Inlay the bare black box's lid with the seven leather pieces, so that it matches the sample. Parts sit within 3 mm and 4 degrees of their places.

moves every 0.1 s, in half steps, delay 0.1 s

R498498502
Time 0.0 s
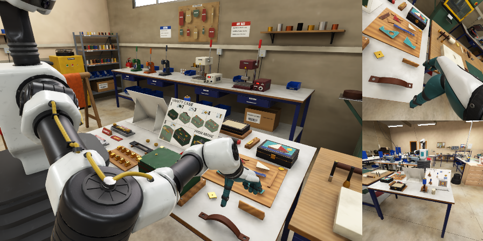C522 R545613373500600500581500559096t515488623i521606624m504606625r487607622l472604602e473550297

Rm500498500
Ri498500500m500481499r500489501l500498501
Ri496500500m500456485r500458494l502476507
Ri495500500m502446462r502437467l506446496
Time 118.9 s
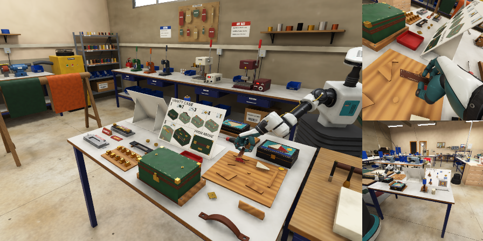C522 R584636473483593467411500546008t518530607i518562609m506545563r490542556l478542551e662624536

R525492426498432502500
R529492433498432500500
R528492443498432500500
R530492455498432500500
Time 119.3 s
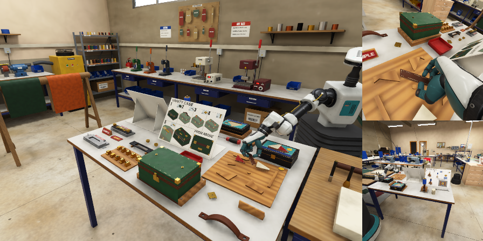C522 R589635460497593463400500508008t518530607i518562609m506545563r490542556l478542551e662624535

R529494465498432500500
R533494477498434500500
R535494489498434500500
R536496501498432500500
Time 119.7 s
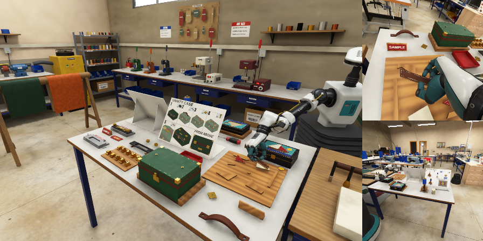C522 R597635453515592465409499458008t518530607i518562609m506545563r490542556l478542551e658621541

R536496511498430500500
R537496521500432500500
R541496530500432500500
R544498538500432498500
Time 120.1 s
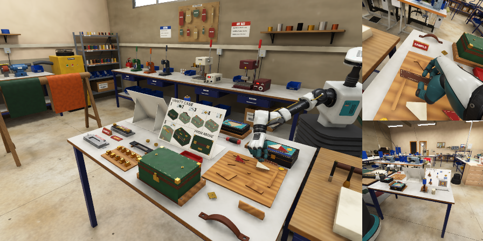C522 R604635456529593476438499421008t518530607i518562609m506545563r490542556l478542551e654615548

R543500544500434498500
R543502546500438498500
R541504545500444498500t498507496i502490495r499501500
R534506537500456498500
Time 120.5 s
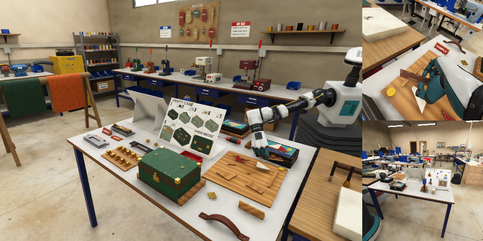C522 R612637464537592490476499403008t518530607i518562609m506545563r490543556l478542551e651611552

R526506526500470500500
R516504516500484500500
hold
hold
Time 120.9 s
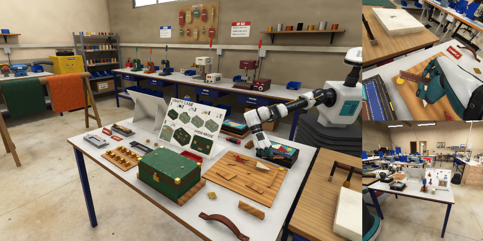C522 R615638467538592495490499401008t517530607i518562609m506545563r489543556l478542551e651610553

hold
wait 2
B500501497
B499502489
B498504477
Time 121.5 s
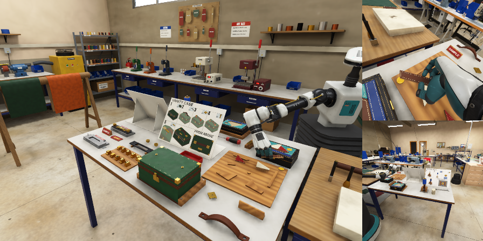C522 R615638468538592495489499401008t517530607i518562609m506545563r489543556l478542551e651610553

B498507464
B497509453
B496511444
B496513435
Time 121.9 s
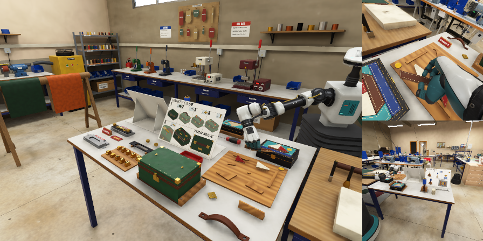C522 R607638488537592490478499402008t517530607i518562609m506545563r489543556l478542551e652610566

B496514429
B495515423
B495515421
B495515423
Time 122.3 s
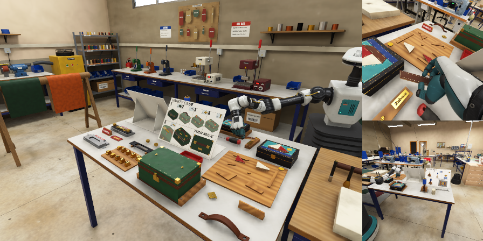C522 R598638528535592483457499410008t517530607i518562609m506545563r489543556l478542551e658610593

B495515424
B496514429
B496512435
B497511443
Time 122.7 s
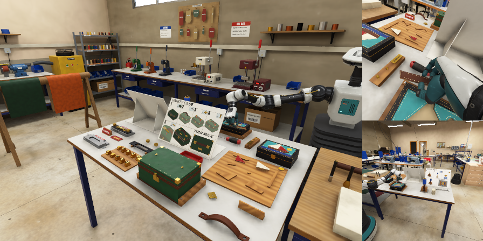C522 R599638568530592475439499421008t517530607i518562609m506545563r489543556l478542551e672610619

B497509453
B498507464
B498504477
B499502489
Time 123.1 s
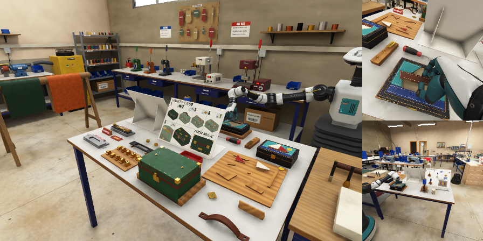C522 R603638593526592471429499430008t517530607i518562609m506545563r489543556l478542551e684610636

hold
hold
hold
R506494501
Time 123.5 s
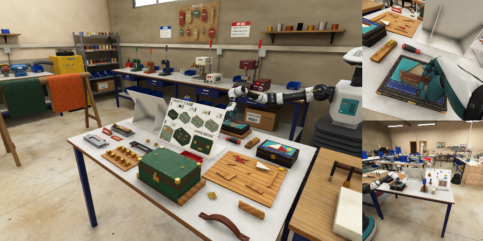C522 R603638594526592471428499430008t517530607i518562609m506545563r489543556l478542551e685610636

hold
hold
hold
R501502506
R500508512500498500500
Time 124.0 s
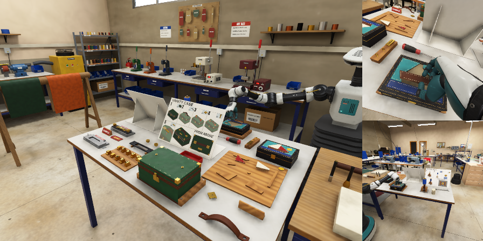C522 R603638594526592472428499430008t517530607i518562609m506545563r489543556l478542551e685610637

R500512514
R501510510
R503504506
R502500502500500500500
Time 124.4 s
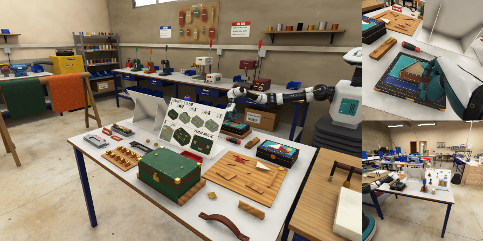C522 R602641596527592472429499430008t517530607i518562609m506545563r489543556l478542551e684610635

hold
R504496499
hold
R506498499500502498500
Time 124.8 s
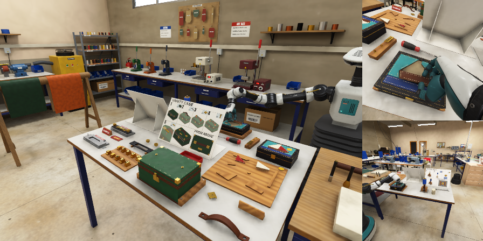C522 R602641596527592472429499429008t517530607i518562609m506545563r489543556l478542551e684611635

R508502497497506494500
R507504495497508494500
R506502497
R506500499
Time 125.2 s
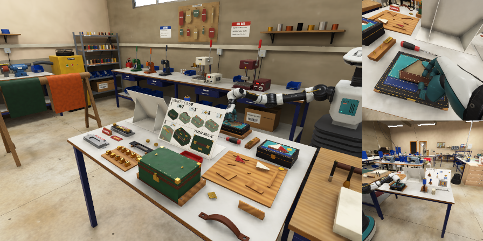C522 R602642596529591469426500432008t517530607i518562609m506545563r489543556l478542551e684611635

R506502499
R504502499t500507496
R504500499500498500500
hold
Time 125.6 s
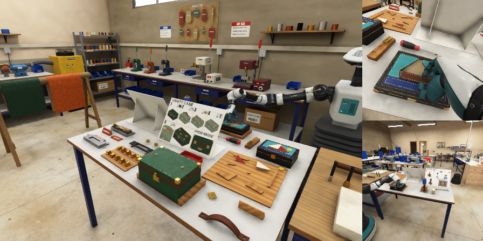C522 R602643595529591470427500432008t517530607i518562609m506545563r489543556l478542551e684611635

R506496501
R506496501
hold
hold
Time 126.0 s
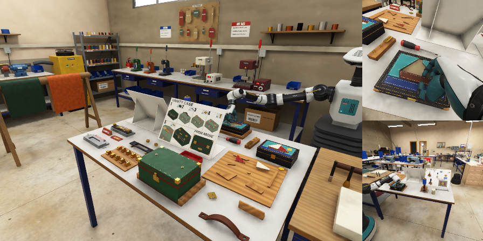C522 R603643596529591470427501432008t517530607i518562609m506545563r489543556l478542551e684611635

hold
R506496501
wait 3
Rt500504498i501495497
Rt499500500i500499500
Rt500498500i500502500
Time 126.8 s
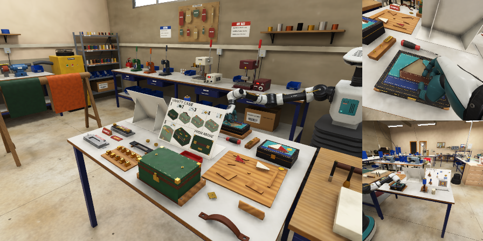C522 R603643596529591470427501432008t517530607i518562609m506545563r489543556l478542551e685611635

Rt500496500i500504500
Rt500497500i499505500m500500501
Rt500499500m500499505r500500503l500500503
Ri500501499m500500506r500498506l500499504
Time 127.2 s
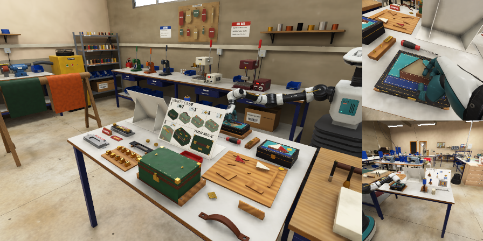C522 R603643596529591470427501432014t517527607i517566609m506545564r489543556l478542551e685611636

Rm500500506r500499504
R503488493500502502500m500499504
R501472482503504504500m500499502r500500502l501500502
R495464450507508507500t499490500i498512500m500500502
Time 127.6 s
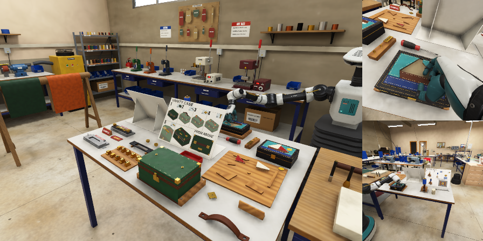C522 R603642595528591470427500432013t517527607i518567608m506544571r490542561l478541555e685611636

R488468407516516512500t498490500m500500502r500500502
R481478373521522517500t498491500m500500502r500500502l500500502
R477484360523524519500t500496500m500500502
R477486358523524519500
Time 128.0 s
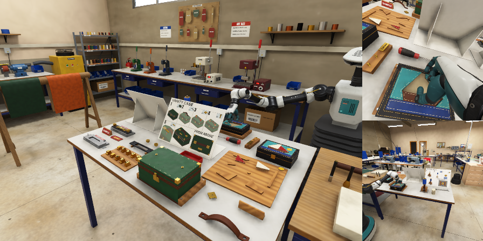C522 R600638580520595476421501439028t515518607i516578608m506544573r490542563l478541557e683617626

R477490358525526517500r500499501l500499501
R478494364524524515500
R481498373524522513500
R487504397522516511500r500499501l501499501
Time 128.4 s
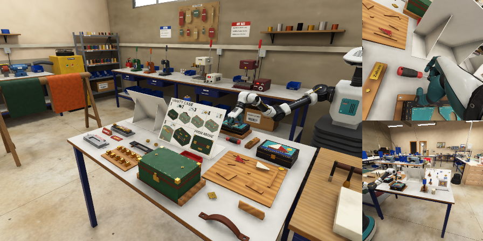C522 R593637550505599490411500455030t516516607i516579608m506544574r490541565l478540559e681623584

R492510428517512508500
R496510462
R500504486505502503500
hold
